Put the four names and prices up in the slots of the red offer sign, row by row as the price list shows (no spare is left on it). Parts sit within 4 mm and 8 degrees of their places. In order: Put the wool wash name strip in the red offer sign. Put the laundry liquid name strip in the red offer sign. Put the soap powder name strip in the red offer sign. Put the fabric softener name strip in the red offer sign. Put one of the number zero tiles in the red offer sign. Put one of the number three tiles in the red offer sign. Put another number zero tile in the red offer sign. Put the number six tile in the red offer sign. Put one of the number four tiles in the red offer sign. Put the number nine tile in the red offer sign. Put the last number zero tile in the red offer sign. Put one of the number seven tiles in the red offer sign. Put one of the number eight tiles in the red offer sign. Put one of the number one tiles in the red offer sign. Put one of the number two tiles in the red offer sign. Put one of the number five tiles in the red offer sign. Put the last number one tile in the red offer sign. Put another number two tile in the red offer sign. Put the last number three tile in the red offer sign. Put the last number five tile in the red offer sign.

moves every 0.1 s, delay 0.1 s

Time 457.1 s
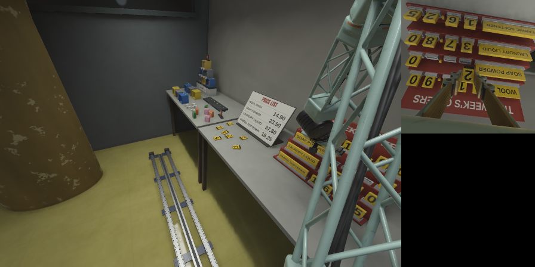C530 R663611401573560533459499591038e576454326 E477532

R509508497
R503507499500501498500
R501505500
hold
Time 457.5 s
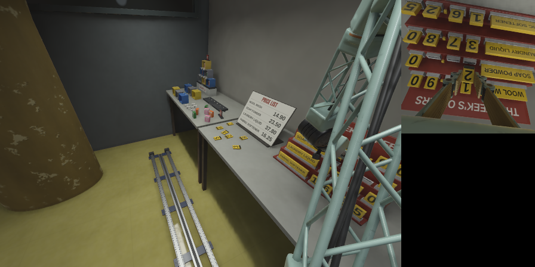C530 R667614400575557533459500591038e581457330 E477532

hold
hold
hold
R500501499
R500502499
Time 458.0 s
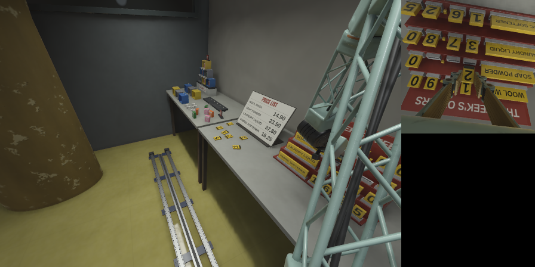C530 R667614400576556533460501592038e581458331 E477532

R500505500500500499500
R499507500
R499509500
R499508499
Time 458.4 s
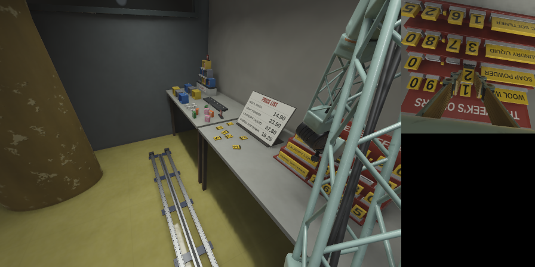C530 R667617399576556533460501591038e582459333 E477532

R500509500
R500509500
R500507500
R500505500
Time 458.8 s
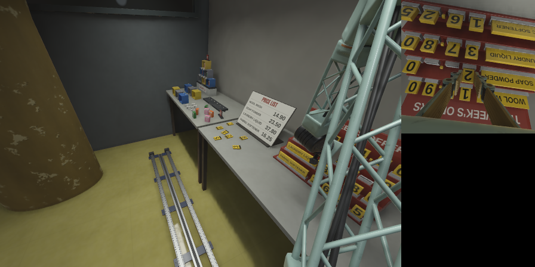C530 R667620399576556533460501592038e583461336 E477532

hold
hold
R500501500500500500510
hold
hold
